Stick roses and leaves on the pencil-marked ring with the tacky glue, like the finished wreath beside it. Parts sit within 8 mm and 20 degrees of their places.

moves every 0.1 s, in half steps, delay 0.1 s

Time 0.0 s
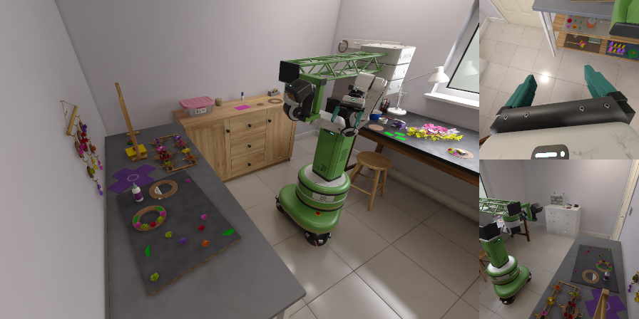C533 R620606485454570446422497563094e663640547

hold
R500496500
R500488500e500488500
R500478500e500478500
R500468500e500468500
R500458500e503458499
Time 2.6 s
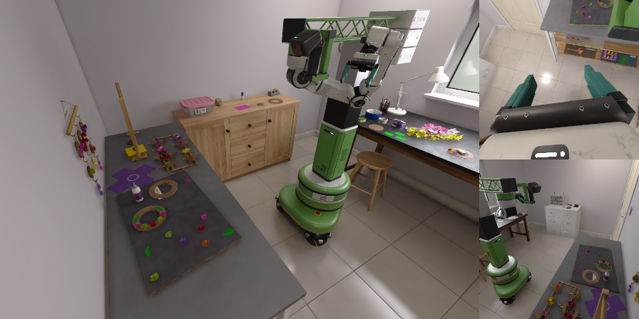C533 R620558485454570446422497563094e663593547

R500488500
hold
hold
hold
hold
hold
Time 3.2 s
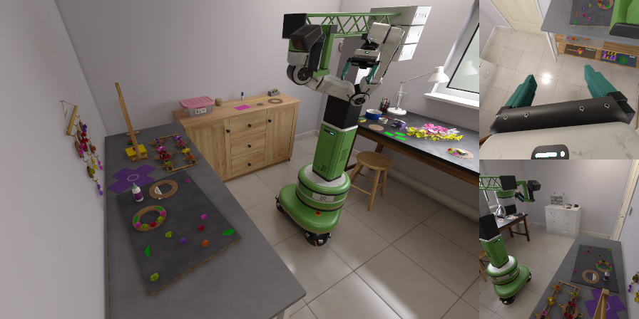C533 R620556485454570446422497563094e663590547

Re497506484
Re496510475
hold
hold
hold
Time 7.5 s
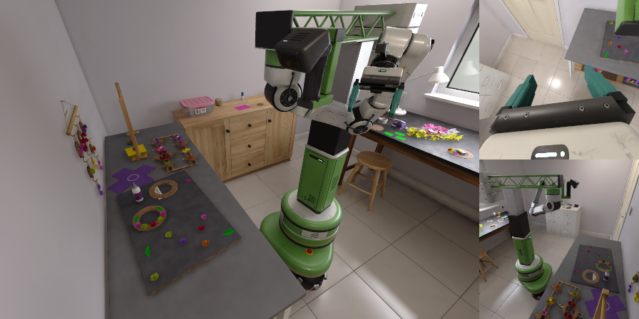C533 R589557394463570439417504556094e622592461

R486518444487526482500e500510459
R482520437485528478500e499510456
R478522433483532477500e497510452
R472526427481536473500e495512447
R468530422480538470500e493512443
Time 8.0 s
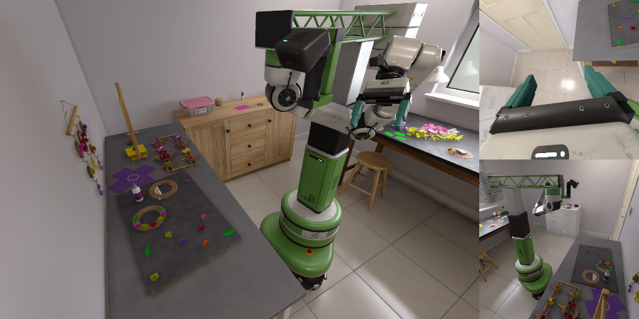C533 R585562379460569440436525572094e622594450

R460534420478540469500e489514441
R452536418477544467500e487516438
R446542417477546464500e483516436
R438544417473550462500e481516436
R431546418471552461500e478518437
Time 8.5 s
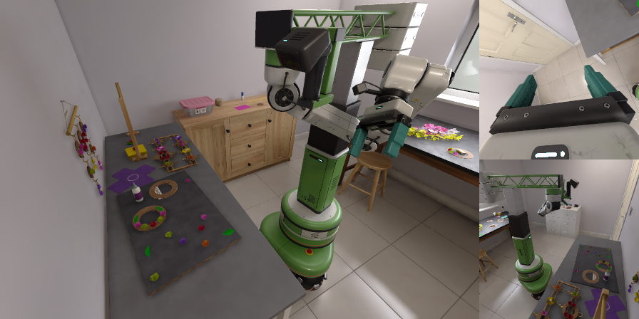C533 R574571358457570443479554582094e619598434

R423550420470554460500
R416554425469554457500
R410556431469556457500
R404556437467558456500
R398556445467560456500
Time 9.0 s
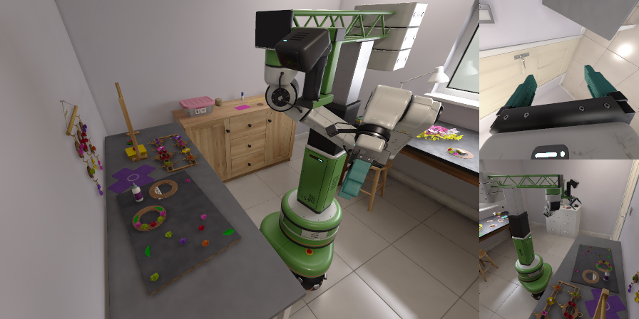C533 R553585337456571445540570560094e611602417

R394558452465560455500
R392558460464560457500e452520446
R391558469464560457500e448524450
R390556475463560459500e450520454
R392554483463560459500e453516458
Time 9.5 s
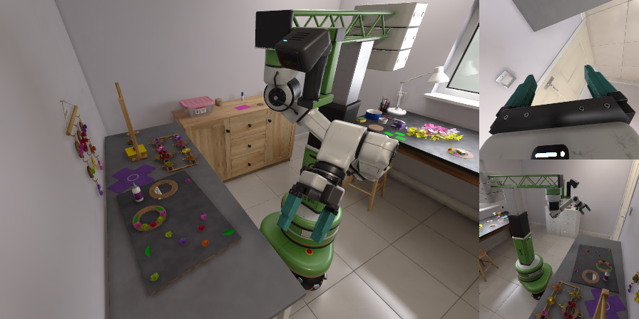C533 R525601325455572448584554503094e600607402

R394554493464558462500e452516462
R397552500466556463500e452516466
R401548504467554465500e452514471
R408544508466552467500e455514475
R414540514468548471500e462512479
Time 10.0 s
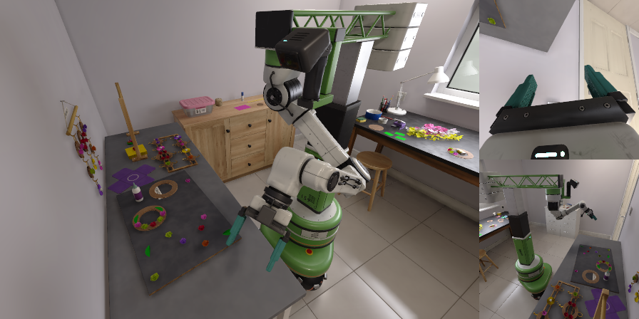C533 R497615323453572449582515445094e587610392

R420536517472544473500e461512480
R427532519472542475500e463510484
R436530519474538476500e468510487
R446526518477532480500e472508489
R452522517481526485500e475508491
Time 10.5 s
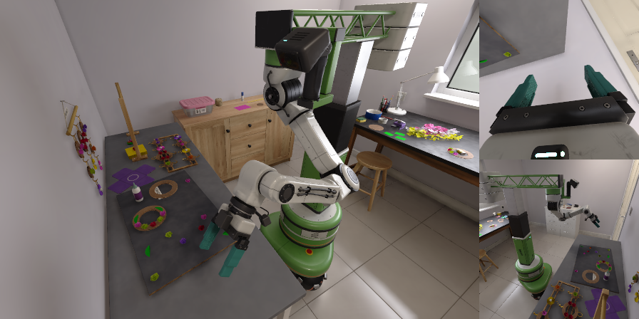C533 R476625327450571449553479418094e577613387

R462518515486522488500e481506494
R469514515489518491500e484504496
R481508510490512492500e490504497
R488504505494508494500
hold
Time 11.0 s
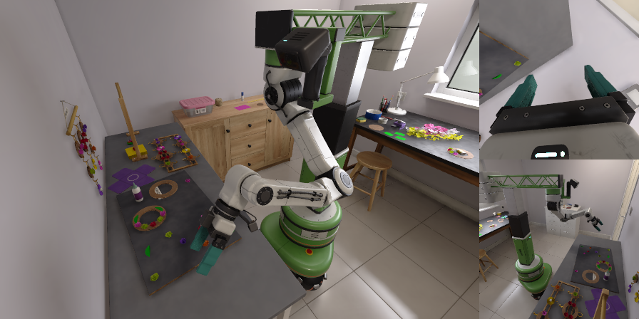C533 R467629330449569450534462414094e572615385

R499500502
hold
hold
R493502512495506497460
R482504529488516493460
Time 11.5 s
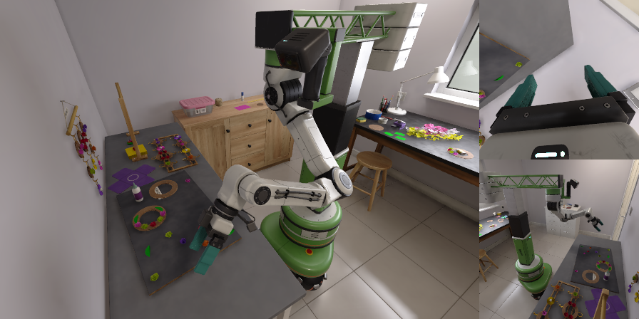C533 R466630331449570450532461413094e572615384

R466508557476530486460
R451514580466542483500
R439516597459548479500
R435518604456550476460
R432518609454550476465
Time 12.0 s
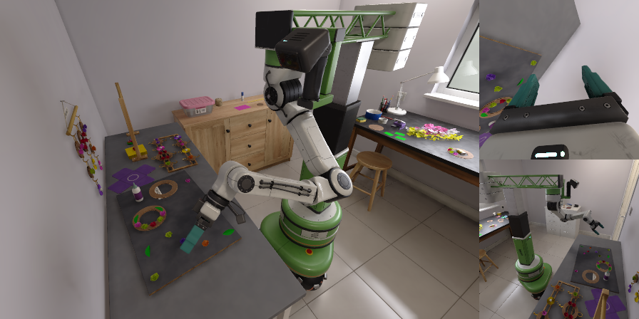C533 R456633347442564450501439421080e571614384

R432520609454548476500
R432520609451548477500
R432520609449546476500
R432520609449544476500
R433520607448542478500
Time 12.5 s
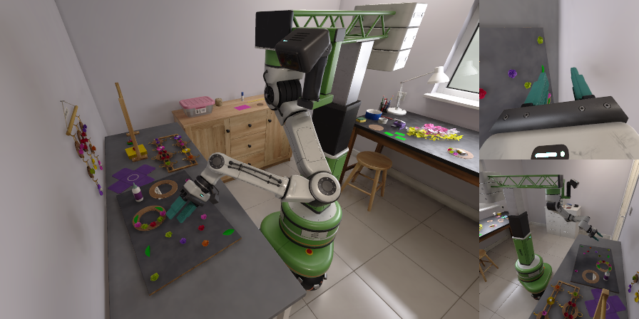C533 R438638376433555450458417464045e556612376

R433520607448542478500
R432520609446540477500
R431520608444538478500
R432520606443538479500
R432520606443536479500
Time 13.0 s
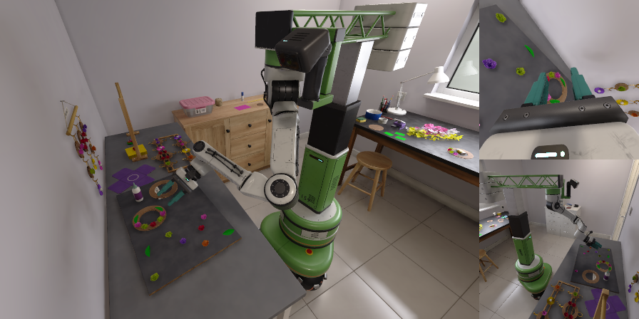C533 R420643404426546452438426525045e524610373

R430520605441534478500
R429522607441534478500
R430524605441532478500
R432524597440530480500
R436522586444526482500
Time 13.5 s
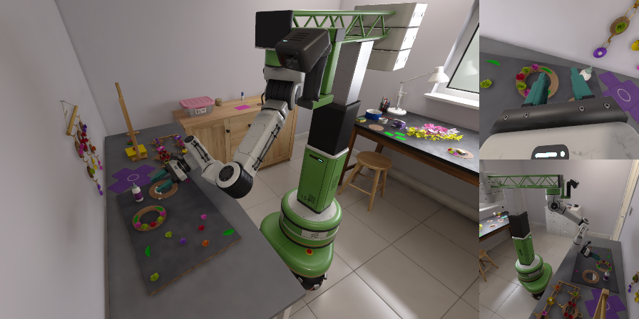C533 R401649431419536454443466575045e488607387

R444520560459520487500
R454520536475512491500
R468518512487506495500
R479514500
hold
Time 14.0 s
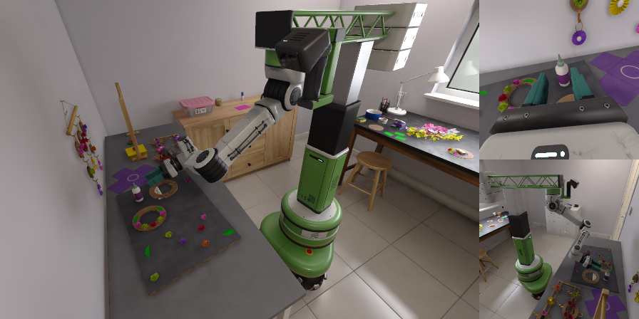C533 R387655445415529456454500589045e471604402

R498502499
hold
hold
hold
R497506498
R490516497
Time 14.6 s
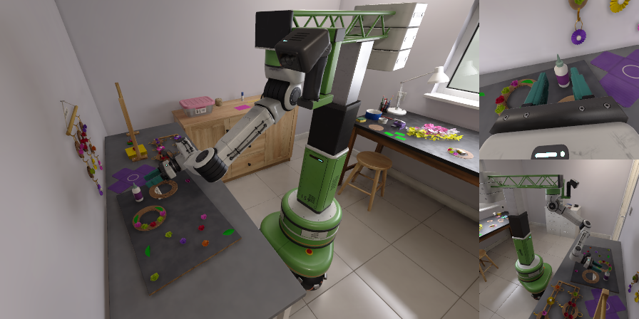C533 R386656445415529456454500589045e471604402

R482532495
R474544490
R464542482
R457530478
R461520480
